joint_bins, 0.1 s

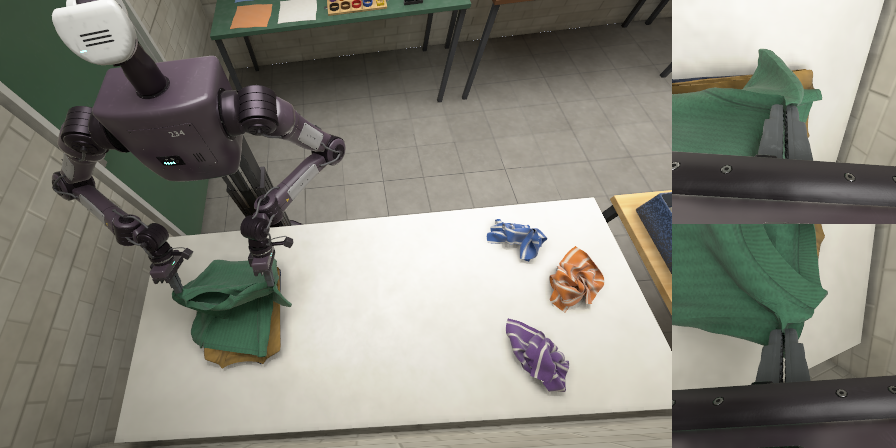R joints -5 49 -37 130 -23 -71 -9, 385 -160 1029, 51 -1 -86, 86 -2 51, 2. L joints -18 34 -32 129 16 -71 119, 390 151 1028, 51 -1 -86, 86 -1 51, 2. Torso joints 943. Base. Camera 708 428 2014, -45 -4 -89, 7 99 -9

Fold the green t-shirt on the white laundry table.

143 140 114 136 144 127 126 0 138 142 118 136 140 131 133 2 127 128 128 128
